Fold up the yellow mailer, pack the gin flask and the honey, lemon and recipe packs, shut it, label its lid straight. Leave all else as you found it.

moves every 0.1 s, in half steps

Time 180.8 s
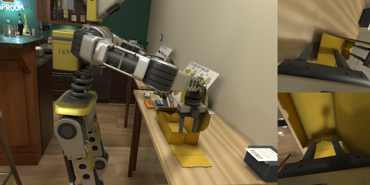C518 R563603440503600500598497517052e518531386 L555604503529577443513438422071e499541590

L511496454491498496500
L510494458501496496490
L508492461508496498500
L507494463512498499492
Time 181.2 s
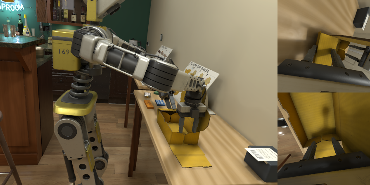C518 R563603440503600500598497517052e518531386 L557603494533575443513437424050e502543585

L508500467518496497500
L507502473518496497500
L506504484512498499500
hold
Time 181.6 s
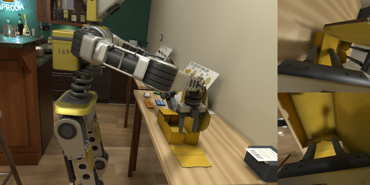C518 R563603440503600500598497517052e518531386 L558602489535581453513446417042e507543579

hold
L503504497
L503504497502500499500
L506510492522498496500e523494471
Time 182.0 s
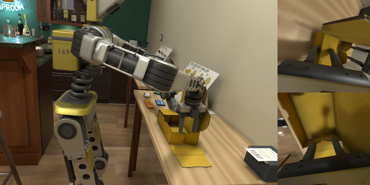C518 R563603440503600500598497517052e518531386 L558602489535582455513448416042e508543578

L508516490542496493500e543488443
L508522492547494490500e545492428
L508528498547494490500
L508532498540494487500
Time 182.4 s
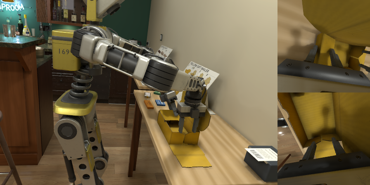C518 R563603440503600500598497517053e518531386 L559606487543589485514477404042e516541565

L508532500535494483497
L507534502530496482500
L505534503526498483490
L503534505520500489500
